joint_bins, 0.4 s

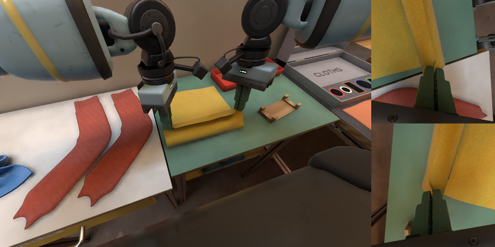R joints -22 130 60 113 119 -87 118, 433 -256 898, -22 0 -98, 87 45 -19, 2. L joints 139 6 -95 88 -62 90 -36, 433 -42 898, -23 1 -97, -87 45 21, 2. Torso joints 293. Base. Head -18 54. Camera 218 -23 1185, 57 -18 -80, -31 -95 0

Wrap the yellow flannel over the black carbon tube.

106 141 124 102 117 140 114 4 113 121 119 100 116 126 106 0 128 128 128 128 128 128
